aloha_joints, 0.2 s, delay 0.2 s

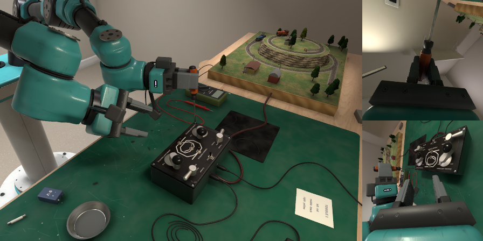R joints -1 63 37 37 47 156, 927 -160 149, 56 66 -50, 25 -71 -66, 44. L joints -21 78 27 63 -50 -71, 964 9 189, 91 40 2, -40 91 -13, 17. Camera 1196 -489 465, -37 71 -60, 87 49 4
[-0.375, 1.368, 0.479, 1.098, -0.870, -1.246, 0.18, -0.019, 1.106, 0.641, 0.645, 0.824, 2.727, 0.47]

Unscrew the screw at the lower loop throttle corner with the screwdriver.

[-0.358, 1.258, 0.718, 0.852, -0.724, -1.028, 0.00, -0.019, 1.106, 0.642, 0.648, 0.823, 2.724, 0.47]
